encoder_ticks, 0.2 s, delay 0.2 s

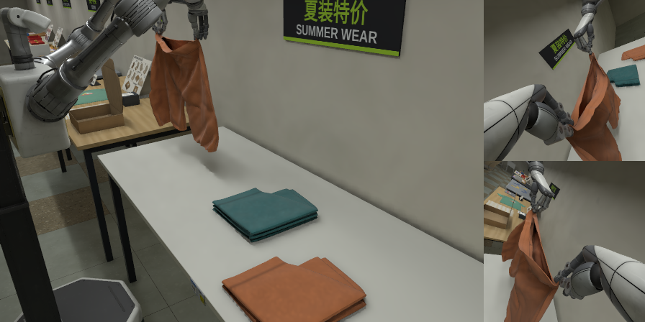R joints 127 67 -96 94 125 -52 3, 668 -138 1394, 9 10 -99, 66 74 14, 0, tips 21 60 129, 31 62 138, 5 46 130, -11 49 129. L joints 86 62 -32 93 99 -87 6, 666 214 1395, 9 -10 -99, -64 76 -14, 0, tips 17 -40 135, 26 -53 135, 9 -55 136, -11 -51 132. Torso joints 767. Base. Camera -158 -1598 1587, 52 75 -40, 81 -58 -4
3491,2812,957,3120,3472,1457,2082,0,21,60,129,31,62,138,5,46,130,-11,49,129,3022,2752,1685,3106,3172,1063,2112,0,17,-40,135,26,-53,135,9,-55,136,-11,-51,132,767,0,0,2048

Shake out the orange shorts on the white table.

3491,2813,957,3120,3472,1456,2082,0,22,79,117,19,31,125,5,45,130,-11,49,129,3023,2753,1685,3106,3172,1062,2113,0,21,-80,115,18,-32,125,6,-42,129,-11,-52,132,767,0,0,2048
